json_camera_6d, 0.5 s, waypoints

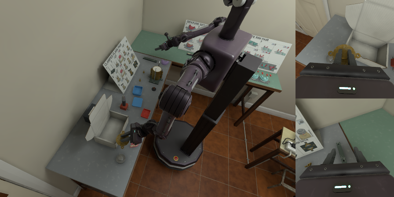R 99 -481 1518, -66 1 75, 59 -60 54, 59. L -144 231 931, -82 39 43, -5 -79 61, 17. Base. Camera 1039, 8 -62 -78
{"right": {"position": [0.099, -0.481, 1.518], "rotation": [-0.453, -0.800, -0.394, 0.594, -0.600, 0.536], "gripper": 0.059}, "left": {"position": [-0.144, 0.231, 0.931], "rotation": [-0.576, -0.480, -0.662, -0.049, -0.788, 0.614], "gripper": 0.017}, "base": [0.000, 0.000, 0.000]}

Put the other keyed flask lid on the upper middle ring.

{"right": {"position": [0.099, -0.481, 1.518], "rotation": [-0.453, -0.800, -0.393, 0.594, -0.600, 0.537], "gripper": 0.059}, "left": {"position": [-0.110, 0.157, 0.971], "rotation": [-0.509, -0.723, -0.467, 0.432, -0.684, 0.587], "gripper": 0.000}, "base": [0.000, 0.000, 0.001]}
